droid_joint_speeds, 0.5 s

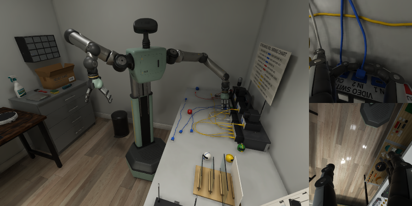R joints 32 129 -27 136 -72 30 56, 268 -469 347, 0 0 -100, 42 91 0, 126, tips 0 -75 145, 23 74 147, 0 74 147, -23 74 147. L joints 55 83 -93 65 -42 19 31, 383 693 9, 20 -8 -98, -66 73 -19, 8, tips 0 15 127, 23 -89 140, 0 -10 130, -23 -90 139. Torso joints 799. Base. Camera 1191 -570 764, -77 43 -46, 49 87 -2

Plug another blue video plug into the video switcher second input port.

[-0.01, 0.00, 0.01, 0.00, 0.00, 0.00, 0.01, 0.00, 0.000, 0.000, 0.000, 0.000, 0.000, 0.000, 0.000, 0.000, 0.000, 0.000, 0.000, 0.000, 0.02, -0.05, 0.01, -0.10, -0.04, 0.03, -0.04, 1.00, 0.000, 0.007, 0.007, 0.000, 0.007, 0.002, 0.000, -0.011, 0.010, 0.000, 0.005, 0.003, 0.000, 0.000, 0.000, 0.000]
